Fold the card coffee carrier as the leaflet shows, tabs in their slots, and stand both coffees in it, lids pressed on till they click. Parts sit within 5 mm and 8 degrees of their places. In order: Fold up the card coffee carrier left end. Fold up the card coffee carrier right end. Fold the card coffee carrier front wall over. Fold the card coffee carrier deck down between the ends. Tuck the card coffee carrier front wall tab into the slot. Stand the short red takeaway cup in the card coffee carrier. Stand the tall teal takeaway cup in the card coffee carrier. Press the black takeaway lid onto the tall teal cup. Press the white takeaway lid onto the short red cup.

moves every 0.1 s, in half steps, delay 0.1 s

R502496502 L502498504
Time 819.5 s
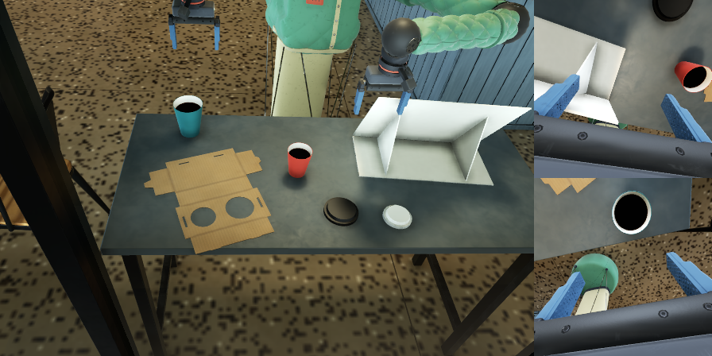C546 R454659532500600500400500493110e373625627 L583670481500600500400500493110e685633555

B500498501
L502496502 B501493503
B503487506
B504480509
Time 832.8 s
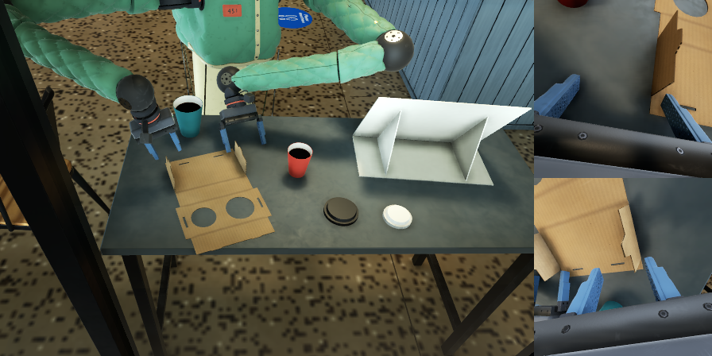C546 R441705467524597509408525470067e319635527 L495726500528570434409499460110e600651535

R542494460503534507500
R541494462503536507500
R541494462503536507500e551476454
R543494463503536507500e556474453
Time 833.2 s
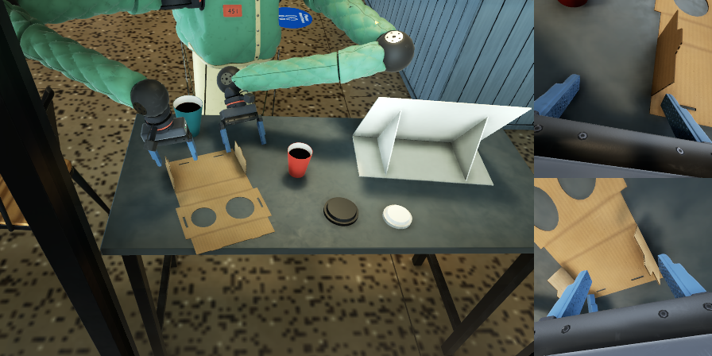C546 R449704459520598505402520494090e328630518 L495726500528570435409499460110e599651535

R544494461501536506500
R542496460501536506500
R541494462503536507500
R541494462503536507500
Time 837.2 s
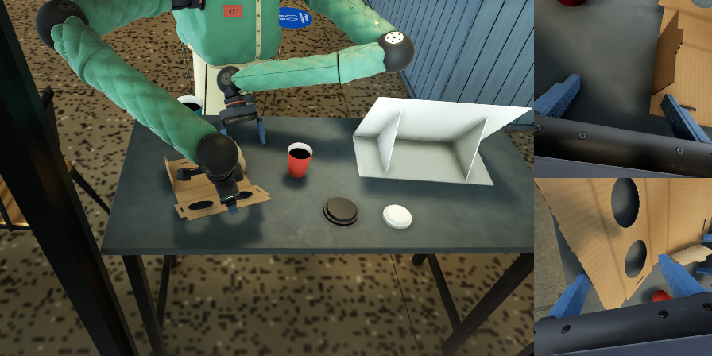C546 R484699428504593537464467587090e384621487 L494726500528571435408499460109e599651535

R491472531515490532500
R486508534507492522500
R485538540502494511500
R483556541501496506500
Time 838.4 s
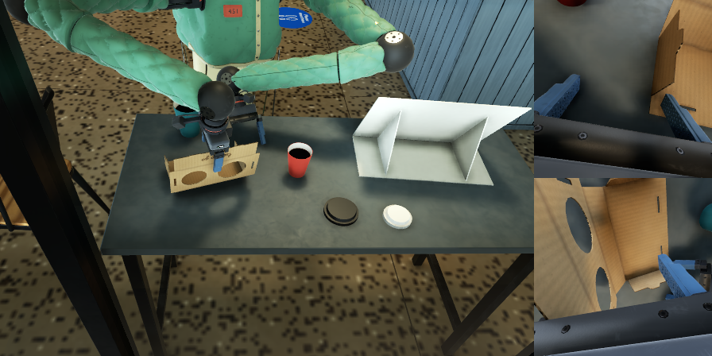C546 R471694460491598520463478590090e365611497 L494726500528571435408499460109e599651535

R466500587487500495500
R466514589489500495500e439514533
R466528587489500495500e444518530
R469540581491500496500e454526524
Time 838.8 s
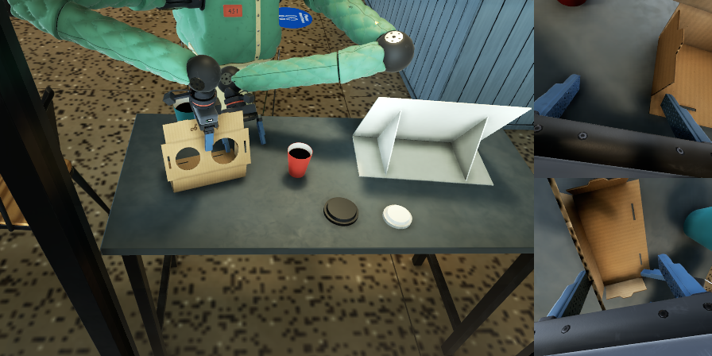C546 R463696477495599510462489592090e350611506 L494726500528571435408499460110e599651535

R472544572493500496500e458526521
R481536547497500497500
R492524527
R499518514
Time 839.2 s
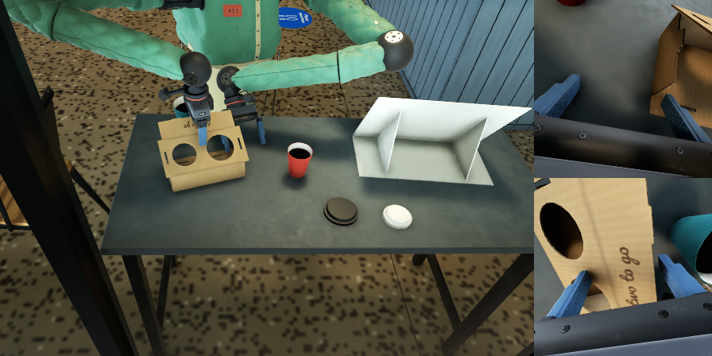C546 R458704490498600504462495592090e340616511 L494726500528571435408499460110e599651535

R498514508
hold
R499500504
hold
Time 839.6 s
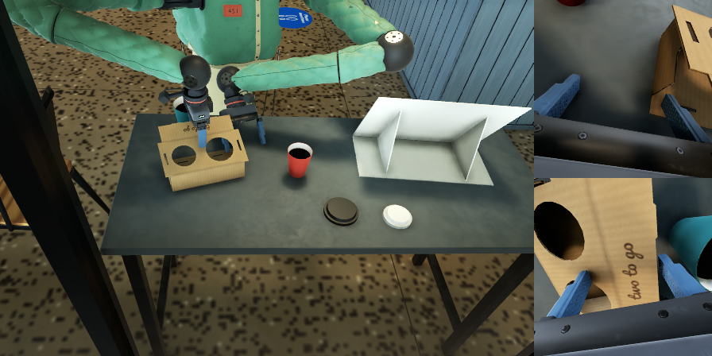C546 R458706491498600505462495592090e340617511 L494726500528571435408499460110e599651535

hold
R503500503500504502500 L502502500505504495500
R504502501500508502500 L499490506505506495500
R503502503 L493488523505508497500
L493488541504506501500
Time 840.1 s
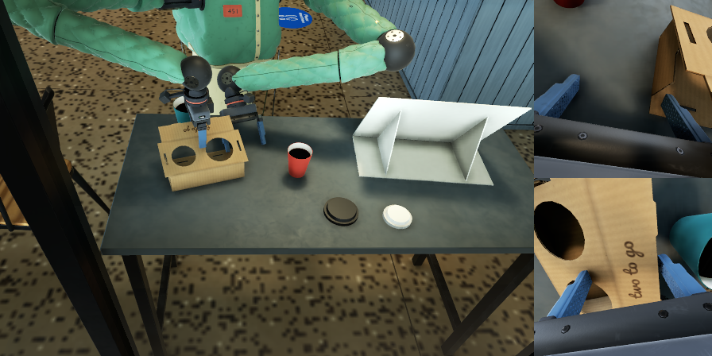C546 R458707490498600505464495593090e340617511 L494726500527571435407500462110e600650535

L522488548507504506500
R501498504 L556486543515502507500
R503500503 L567478531526500510500
R503502503 L553468518534500512500
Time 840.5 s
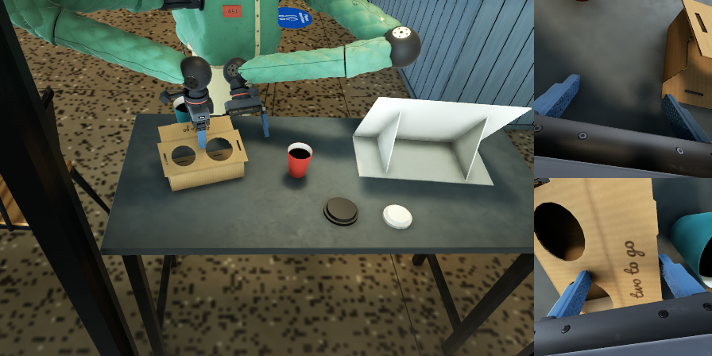C546 R458707491498600504465495594090e341617511 L498723509522576439406500465110e607649540

R499506504 L531458499538500513500
R497510503 L514452483538500515500
R497512503 L509448469538500515500
R499512504 L509452469534500514500
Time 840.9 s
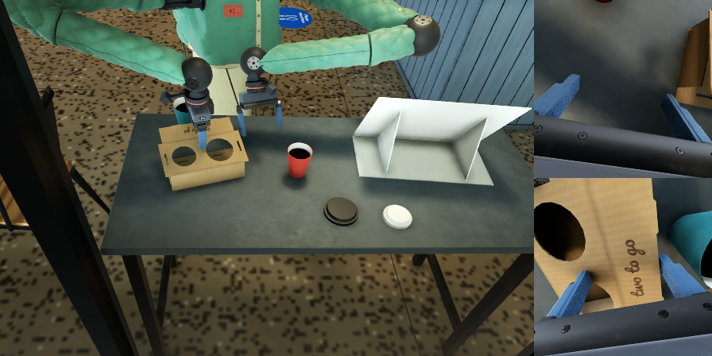C546 R458708491498600505465495594090e340618511 L506715509514591461406500465110e620644549

L506468481523500509500
hold
hold
R501498504
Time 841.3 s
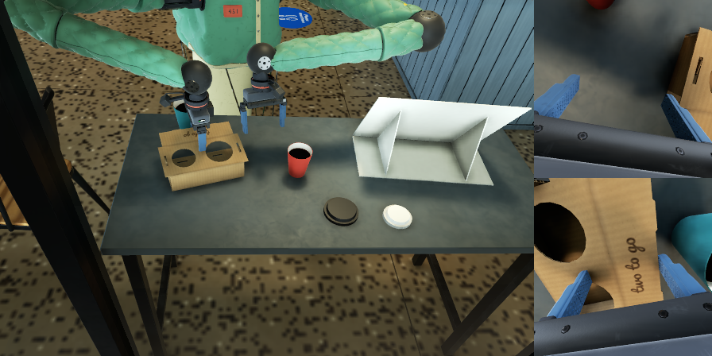C546 R458710491498600505465495594090e340619510 L507709504508597477406500465110e623642551

hold
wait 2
L500500502
hold
hold
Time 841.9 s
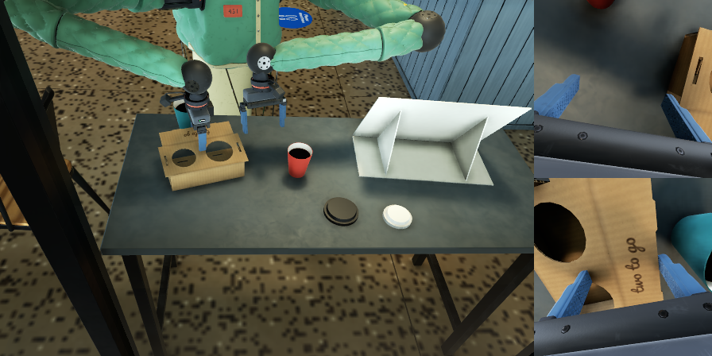C546 R458710491498600505465495594090e340619510 L507709504508597477406500465110e623642551

L502498502
hold
R502500502502500500500 L502498500
R502506500504502501500
R504510501 L504498501
R502514502
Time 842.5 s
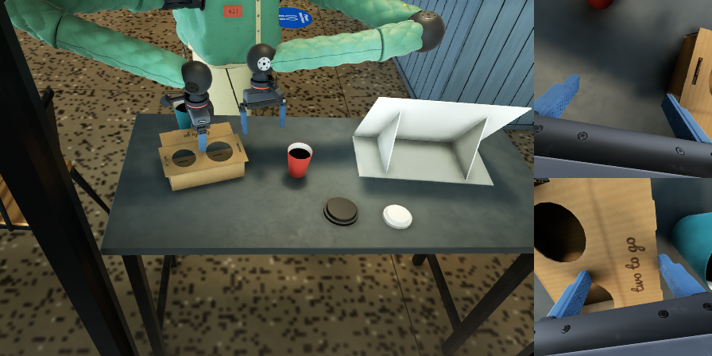C546 R458711491498600506466494594090e341619510 L507709504508597477406500465110e623642551

R501510504e508520490
hold
R489494504500500500469
R468478505496500499500
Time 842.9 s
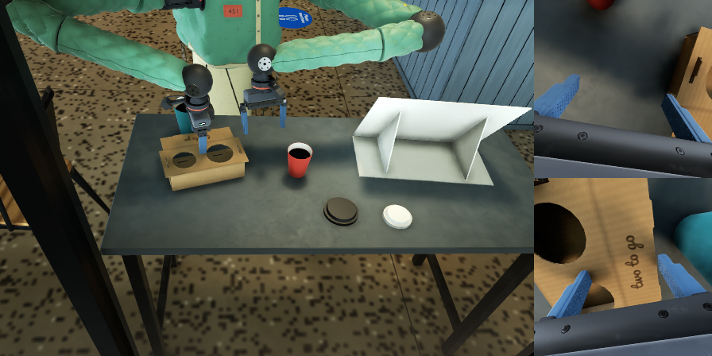C546 R458713491498600505466494594090e341621510 L507709504508597477406500465110e623642551

R452470493493500496500 L491492486506502501500
R445480473493500496500 L477480458519502506500
R453500463494500499500e470514524 L467482429526500510500
R472516471e490516506 L465494408528498510500
